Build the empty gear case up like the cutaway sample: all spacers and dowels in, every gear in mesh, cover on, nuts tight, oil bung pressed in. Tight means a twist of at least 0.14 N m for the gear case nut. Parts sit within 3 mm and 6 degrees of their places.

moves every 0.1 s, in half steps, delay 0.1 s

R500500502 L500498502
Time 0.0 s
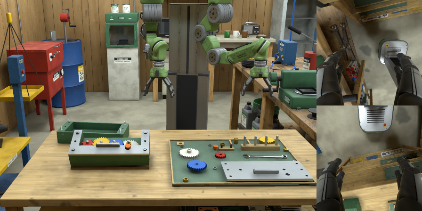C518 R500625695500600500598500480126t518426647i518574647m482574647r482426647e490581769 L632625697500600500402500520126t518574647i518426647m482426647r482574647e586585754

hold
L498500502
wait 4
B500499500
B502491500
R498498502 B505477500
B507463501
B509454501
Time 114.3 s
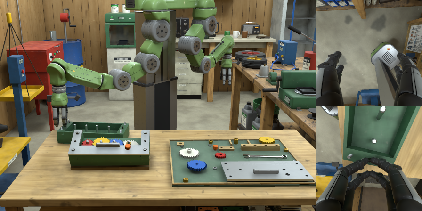C518 R389638617497600499515500401003t518492647i518510647m482507646r482495646e452597659 L610636810500600500495500400126t518574647i518426647m482426647r482574647e562599756

Ri500501500m500501500r500499500
Rt500499500i500502500m500502500r500499500
Rt500499499i500502499m500502499r500498499
R502494500t500498500i500503500m500502500r500497500
R509474495t500492500i500508500m500507500r500491500
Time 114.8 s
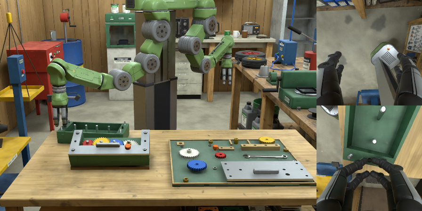C518 R389638617497600500515500401008t518489647i518513647m482509646r482492646e452597659 L610636810500600500495500400126t518574647i518426647m482426647r482574647e562599756

R523454487t500498500i500502500m500503501r500495501
R549456470500496502500t500494499i500505499m500507500r500491500
R576466455500494502500t500494499i500506499m500509500r500491500
R589470448500494502500i500505500m500508500r500492500
R593472447500494500500
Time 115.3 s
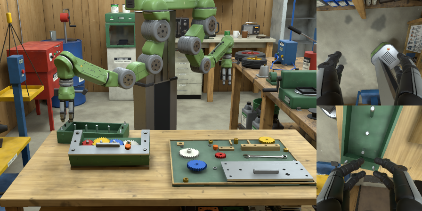C518 R404628608495600499519500402026t518479646i518521646m482520646r482480646e460594656 L610636810500600500495500400126t518574647i518426647m482426647r482574647e562599756

R593474447500494500500
R593476451500494500500
R593476453500494500500
R594474455498496500500
R596476459498496500500
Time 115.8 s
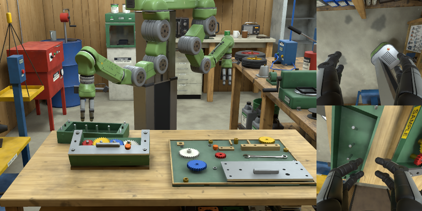C518 R429621594493600498523500403028t518479646i518522647m482522646r482478647e473590653 L610636810500600500495500400126t518574647i518426647m482426647r482574647e562599756

R598476461500494500500
R598478461500494500500
R598484463500494500500
R599490467500494500500
R601492469498494500500
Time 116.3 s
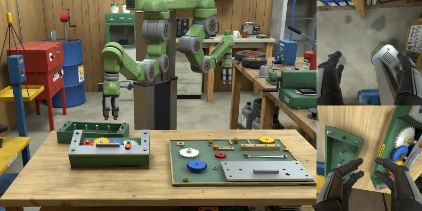C518 R456616583492600498529500404028t518479646i518522647m482522646r482478647e484585651 L610636810500600500495500400126t518574647i518426647m482426647r482574647e562599756

R604496472498494500500
R604498478498494500500
R603498483500494500500
R605498486500494500500
R606502492498494500500
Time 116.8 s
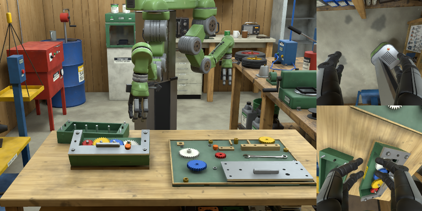C518 R482616577490599497533500406028t518479646i518522647m482522646r482478647e493585649 L610636810500600500495500400126t518574647i518426647m482426647r482574647e562599756

R605508502498494500500
R604514509498494500500
R604520513
R602522515500496500500
R600522517500494500500
